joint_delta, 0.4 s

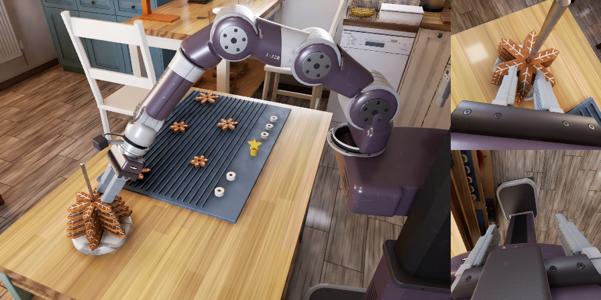R joints -21 -14 16 135 0 43 21, 255 -111 274, 0 0 -100, 0 -100 0, 94. L joints 94 55 8 80 -79 21 -72, -63 774 123, -39 48 -79, 77 64 1, 29. Torso joints 737. Base. Camera -619 405 693, 80 11 -59, 14 -99 1

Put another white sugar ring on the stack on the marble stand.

R500500500500500500499500 L455346605610366511671500 B500500500
